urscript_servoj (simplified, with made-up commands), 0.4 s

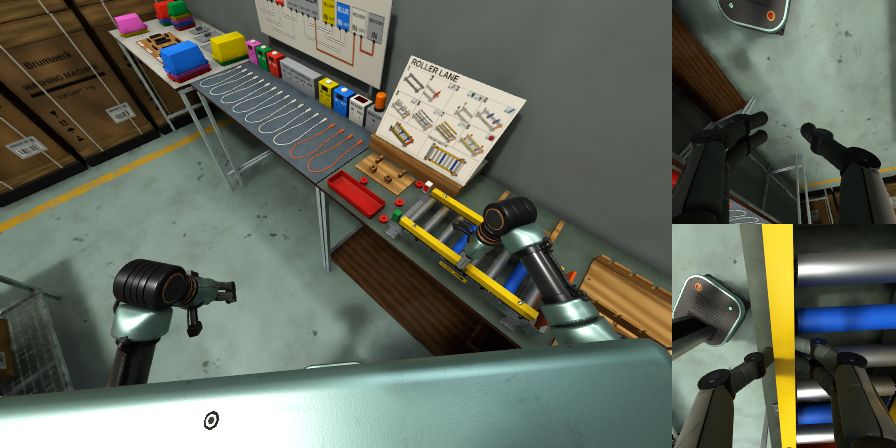R joints -4 38 109 38 -100 62, 398 -396 79, 1 -2 -100, 64 -77 2, 16, tips 0 -17 144, 12 16 146, -12 16 146. L joints -19 19 140 17 -107 -66, 331 269 130, 21 0 -98, -15 99 -3, 36, tips 0 27 145, 12 -26 146, -12 -26 147. Torso joints 891. Base. Camera 123 -7 731, 56 -4 -83, -8 -100 0
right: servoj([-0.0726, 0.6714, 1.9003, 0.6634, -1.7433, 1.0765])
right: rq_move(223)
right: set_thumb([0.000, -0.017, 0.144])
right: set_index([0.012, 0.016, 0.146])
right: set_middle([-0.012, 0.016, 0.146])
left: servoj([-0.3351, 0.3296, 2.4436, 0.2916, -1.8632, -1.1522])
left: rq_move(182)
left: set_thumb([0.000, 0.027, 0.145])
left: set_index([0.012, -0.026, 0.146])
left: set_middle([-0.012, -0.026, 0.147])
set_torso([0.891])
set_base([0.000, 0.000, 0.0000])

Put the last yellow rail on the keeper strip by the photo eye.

right: servoj([-0.0706, 0.6743, 1.9055, 0.6671, -1.7486, 1.0804])
right: rq_move(202)
right: set_thumb([0.000, -0.024, 0.145])
right: set_index([0.012, 0.024, 0.146])
right: set_middle([-0.012, 0.024, 0.147])
set_base([0.000, 0.000, 0.0001])
